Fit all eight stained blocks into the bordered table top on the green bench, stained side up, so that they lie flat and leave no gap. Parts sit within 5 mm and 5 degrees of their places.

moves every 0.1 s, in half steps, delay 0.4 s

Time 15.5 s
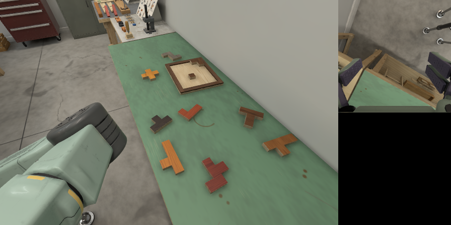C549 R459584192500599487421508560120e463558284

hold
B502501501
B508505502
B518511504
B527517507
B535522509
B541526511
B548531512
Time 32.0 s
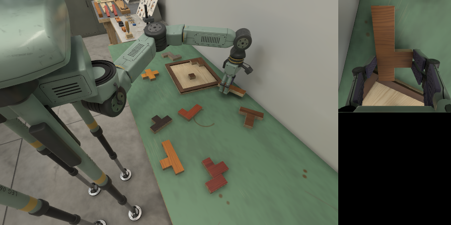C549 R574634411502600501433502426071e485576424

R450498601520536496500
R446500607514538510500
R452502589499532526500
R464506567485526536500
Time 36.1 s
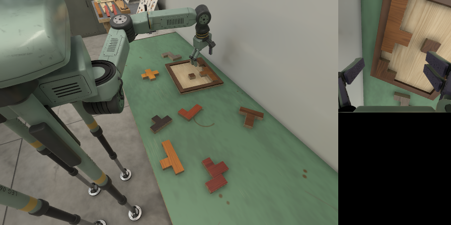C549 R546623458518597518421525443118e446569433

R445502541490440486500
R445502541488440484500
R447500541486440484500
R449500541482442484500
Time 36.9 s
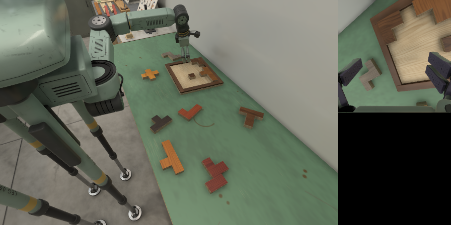C549 R524622475520593530498531405120e425570432

R476520519486474486500
R482522514494480492500
R490518508498490496500
R498506502
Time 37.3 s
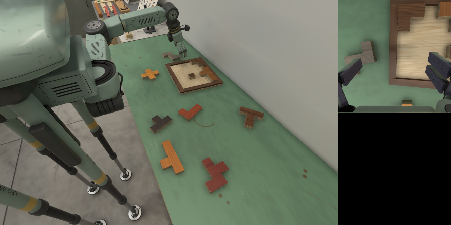C549 R515623482525595519534509407120e418575431

hold
hold
B500502500
B501509500
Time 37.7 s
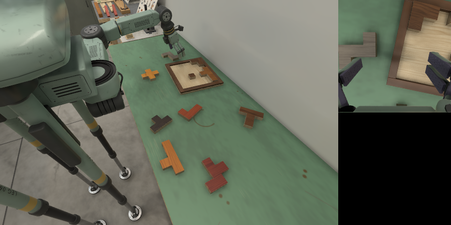C549 R511627485530594516548500412120e414579431

B502518500
B502527500
B503533500
B503537500
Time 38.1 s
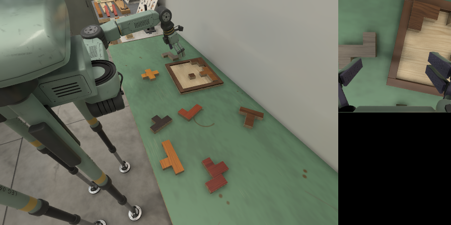C549 R511627485530594516548500412120e414579431

B504537500
B503534500
B503528500
B502521499
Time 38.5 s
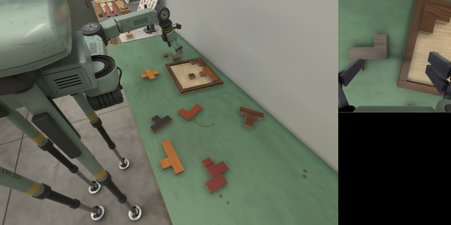C549 R508627494530594516548500412120e411579440

B501512499
hold
hold
hold
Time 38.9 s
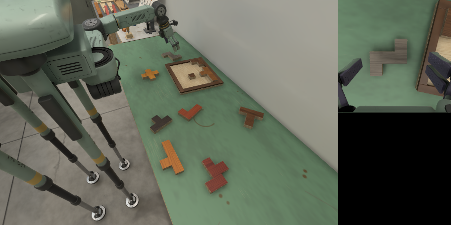C549 R504627508530594516548500412120e407579454

hold
hold
hold
R500516502
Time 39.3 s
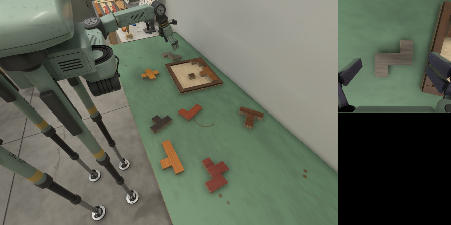C549 R503627511530594516548500412120e407579457

R498534502
R498550502
R498556504
R500558502
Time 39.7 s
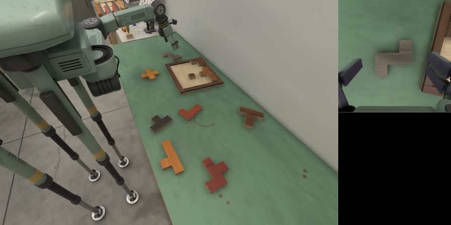C549 R503627511530594516548500412120e407579457

R500554500
R500542500
R500528500
R500514500
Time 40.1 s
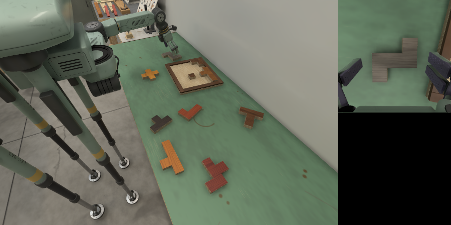C549 R503638512530594516548500412120e406583457

hold
hold
R500500500502500500460
R500500500502500500460
